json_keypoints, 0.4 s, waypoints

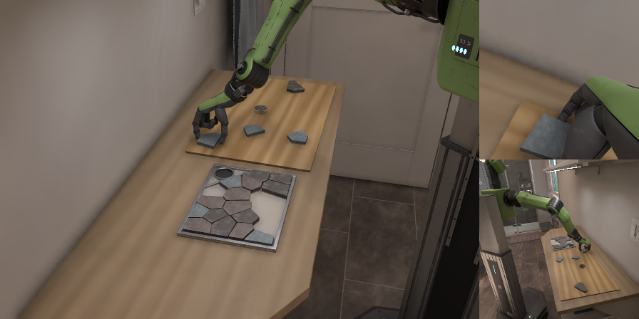R 312 -600 24, 18 11 -98, 54 -84 0, 38, tips 15 10 124, 15 82 125, 7 44 74, -10 40 66. Base. Camera 960 480 732, -48 -70 -53, -82 57 1
{"arm": {"points": [291.0, -613.6, 140.9, 296.4, -575.6, 23.6, 327.9, -624.3, 23.6], "thumb": [14.9, 9.6, 124.5], "index": [14.8, 81.6, 125.4], "middle": [6.5, 43.5, 74.1], "ring": [-10.0, 40.3, 66.0]}, "base": [0.0, 0.0, 0.000]}

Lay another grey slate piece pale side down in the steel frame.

{"arm": {"points": [291.1, -613.6, 140.9, 301.9, -584.2, 23.6, 322.4, -615.8, 23.5], "thumb": [15.7, 26.6, 123.5], "index": [16.7, 64.2, 123.5], "middle": [6.5, 43.5, 71.1], "ring": [-10.0, 40.3, 63.0]}}
